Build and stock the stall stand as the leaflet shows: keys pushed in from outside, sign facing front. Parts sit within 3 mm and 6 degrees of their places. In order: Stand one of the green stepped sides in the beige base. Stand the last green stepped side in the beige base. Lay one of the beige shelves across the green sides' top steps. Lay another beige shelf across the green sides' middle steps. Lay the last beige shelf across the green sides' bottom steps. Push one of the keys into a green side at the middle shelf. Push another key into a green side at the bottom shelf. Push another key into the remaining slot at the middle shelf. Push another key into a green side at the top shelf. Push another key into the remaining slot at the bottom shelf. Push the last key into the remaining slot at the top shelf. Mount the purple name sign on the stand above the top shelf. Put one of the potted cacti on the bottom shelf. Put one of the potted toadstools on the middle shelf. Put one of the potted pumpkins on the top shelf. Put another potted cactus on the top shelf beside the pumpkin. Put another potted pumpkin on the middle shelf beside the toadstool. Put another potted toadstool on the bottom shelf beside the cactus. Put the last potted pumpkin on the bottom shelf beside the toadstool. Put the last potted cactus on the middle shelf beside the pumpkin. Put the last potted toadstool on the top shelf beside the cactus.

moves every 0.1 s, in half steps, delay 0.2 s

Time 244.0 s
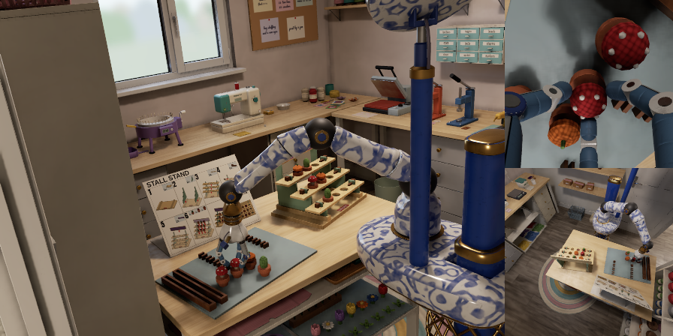C520 R465704586495600506432492573039t500472647i524514647m476513647e541602587

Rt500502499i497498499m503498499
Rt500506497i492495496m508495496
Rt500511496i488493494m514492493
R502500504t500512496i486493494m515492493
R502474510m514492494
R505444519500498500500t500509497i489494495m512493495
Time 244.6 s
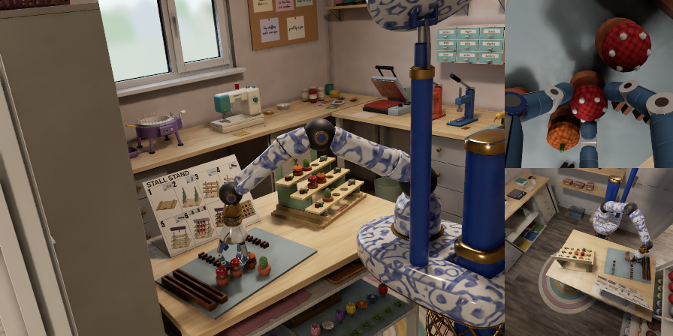C520 R465705586494600506432492573034t500475646i522512646m479512646e541602587

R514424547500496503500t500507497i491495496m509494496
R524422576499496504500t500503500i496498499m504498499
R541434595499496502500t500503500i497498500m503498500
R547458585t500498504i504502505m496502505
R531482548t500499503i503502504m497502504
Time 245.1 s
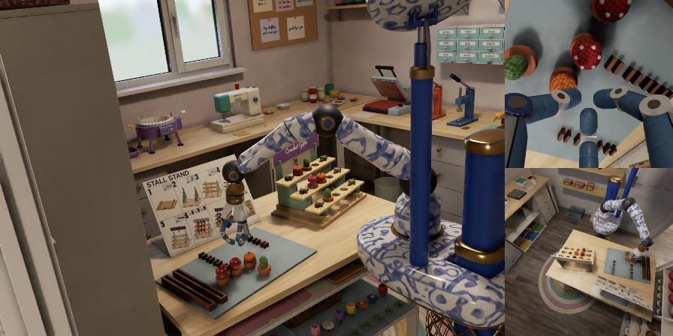C520 R468688597492600505430490571013t500483643i512507642m489506642e548593591

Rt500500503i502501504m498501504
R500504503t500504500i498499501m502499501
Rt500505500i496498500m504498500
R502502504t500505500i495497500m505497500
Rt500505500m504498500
